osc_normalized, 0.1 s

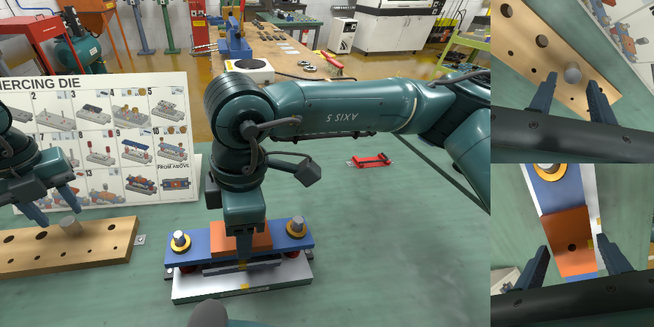R 317 -33 116, 0 0 -100, -100 0 0, 66. L 420 297 87, 1 1 -100, 49 -87 0, 42. Base. Head -8 40. Camera 114 -12 426, 76 -11 -64, -14 -99 0

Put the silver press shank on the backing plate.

[0.013, -0.091, 0.052, 0.000, 0.000, 0.000, -0.29, 0.001, 0.003, -0.049, 0.000, 0.000, 0.000, 0.24, 0.000, 0.000, 0.000, 0.000, 0.000]
